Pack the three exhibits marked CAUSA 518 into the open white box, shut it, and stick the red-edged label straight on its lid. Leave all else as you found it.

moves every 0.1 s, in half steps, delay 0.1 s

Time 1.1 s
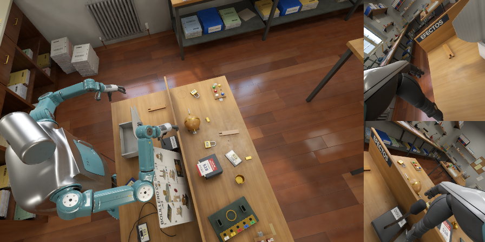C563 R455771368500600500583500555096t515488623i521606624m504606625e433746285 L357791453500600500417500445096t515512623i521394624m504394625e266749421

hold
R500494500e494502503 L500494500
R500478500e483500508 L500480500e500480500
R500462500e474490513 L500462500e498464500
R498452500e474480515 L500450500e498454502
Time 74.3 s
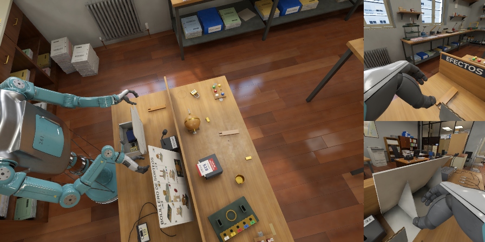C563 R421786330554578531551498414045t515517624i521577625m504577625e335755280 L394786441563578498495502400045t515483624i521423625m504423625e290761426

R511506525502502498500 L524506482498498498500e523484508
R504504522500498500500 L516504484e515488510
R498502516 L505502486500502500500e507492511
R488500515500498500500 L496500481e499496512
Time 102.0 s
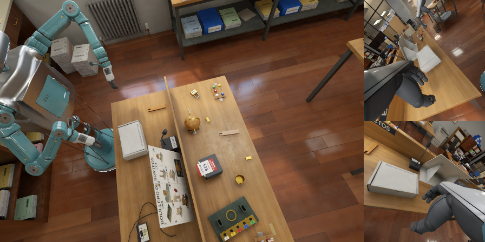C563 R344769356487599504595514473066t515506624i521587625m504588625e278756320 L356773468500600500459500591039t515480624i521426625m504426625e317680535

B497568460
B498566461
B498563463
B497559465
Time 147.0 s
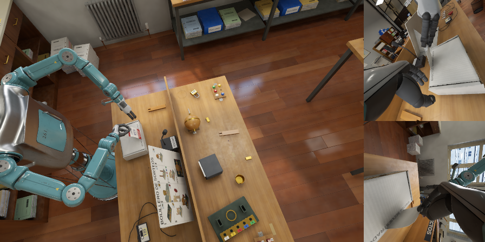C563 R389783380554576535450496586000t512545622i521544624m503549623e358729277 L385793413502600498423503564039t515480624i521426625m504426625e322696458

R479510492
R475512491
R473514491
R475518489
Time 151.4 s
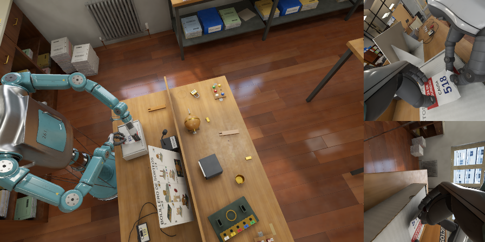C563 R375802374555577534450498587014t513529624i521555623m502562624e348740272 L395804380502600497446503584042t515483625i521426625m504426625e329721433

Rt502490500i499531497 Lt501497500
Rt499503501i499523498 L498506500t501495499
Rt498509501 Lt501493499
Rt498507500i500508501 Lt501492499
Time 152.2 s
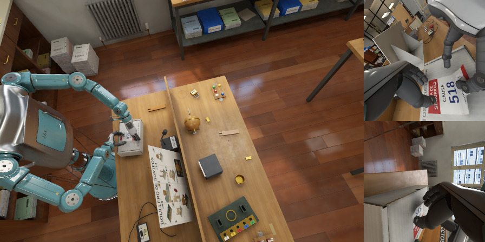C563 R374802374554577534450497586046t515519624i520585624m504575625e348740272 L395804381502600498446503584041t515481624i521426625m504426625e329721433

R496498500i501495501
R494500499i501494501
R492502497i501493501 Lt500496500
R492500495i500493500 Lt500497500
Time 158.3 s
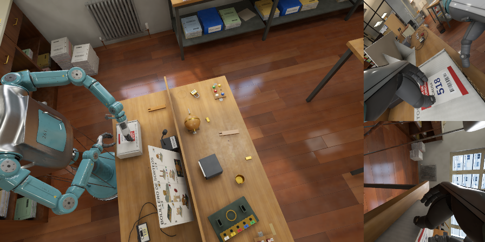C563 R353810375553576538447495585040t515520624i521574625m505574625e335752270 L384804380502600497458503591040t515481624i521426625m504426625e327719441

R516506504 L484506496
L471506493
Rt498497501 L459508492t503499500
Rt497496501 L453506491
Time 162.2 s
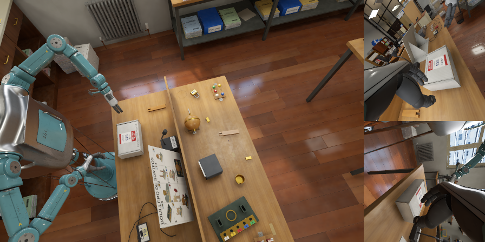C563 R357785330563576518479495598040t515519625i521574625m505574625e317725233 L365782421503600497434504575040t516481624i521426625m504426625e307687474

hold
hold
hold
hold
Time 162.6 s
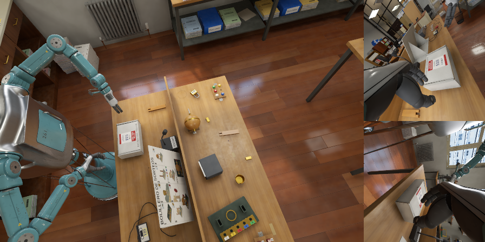C563 R357785330563576518479495598040t515519625i521574625m505574625e317725233 L365782421503600497434504575040t516481624i521426625m504426625e307687474

hold
hold
hold
hold
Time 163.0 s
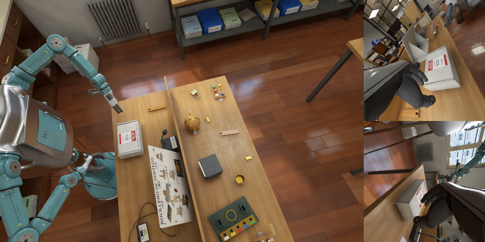C563 R357785330563576518479495598040t515519625i521574625m505574625e317725233 L365782421503600497434504575040t516481624i521426625m504426625e307687474

done
